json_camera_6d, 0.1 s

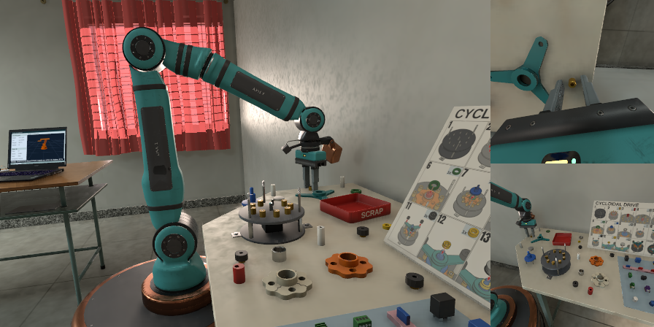R 223 77 1064, 5 98 16, -44 -12 89, 33. Camera 282, -6 -98 -17
{"arm": {"position": [0.223, 0.077, 1.064], "rotation": [-0.898, 0.120, -0.423, -0.436, -0.124, 0.891], "gripper": 0.033}}

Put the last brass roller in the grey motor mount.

{"arm": {"position": [0.223, 0.077, 1.064], "rotation": [-0.897, 0.131, -0.421, -0.437, -0.126, 0.891], "gripper": 0.000}}
